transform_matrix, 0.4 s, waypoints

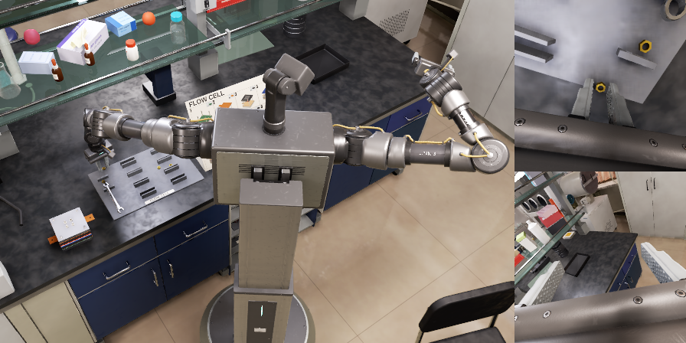R 404 -540 644, 93 -22 -29, -28 -94 -18, 110. L 407 698 22, 0 0 -100, -66 75 0, 21. Base. Camera -1045 56 1710, 65 -1 -76, 3 -100 3
right matrix: 0.235 -0.280 0.931 0.404 -0.245 -0.944 -0.223 -0.540 0.941 -0.176 -0.290 0.644; gripper: 0.110
left matrix: -0.750 -0.662 0.002 0.407 -0.662 0.750 -0.001 0.698 -0.001 -0.002 -1.000 0.022; gripper: 0.021
base: 0.000 0.000 0.000

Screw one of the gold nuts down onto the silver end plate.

right matrix: 0.234 -0.280 0.931 0.404 -0.245 -0.944 -0.223 -0.540 0.941 -0.176 -0.290 0.644
left matrix: -0.750 -0.662 0.002 0.406 -0.662 0.750 0.000 0.698 -0.001 -0.002 -1.000 0.022; gripper: 0.017
